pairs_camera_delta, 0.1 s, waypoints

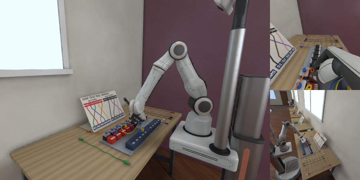R -34 262 1060, -47 72 51, 65 -11 75, 1, tips 18 50 177, 24 80 179, 10 64 90, -14 61 79, -31 59 72. Base. Camera 533, 2 -98 -19

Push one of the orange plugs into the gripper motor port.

position x=+0 y=+10 z=+2 rotation rx=-0.1 ry=+0.1 rz=-0.1 grip=-1 thumb thumb_x=+6 thumb_y=+35 thumb_z=-13 index index_x=+4 index_y=-33 index_z=-15 middle middle_x=+0 middle_y=+0 middle_z=+0 ring ring_x=+0 ring_y=+0 ring_z=+0 little little_x=+1 little_y=+0 little_z=+1 | base forward=+0 left=+0 turn_left=+0.0
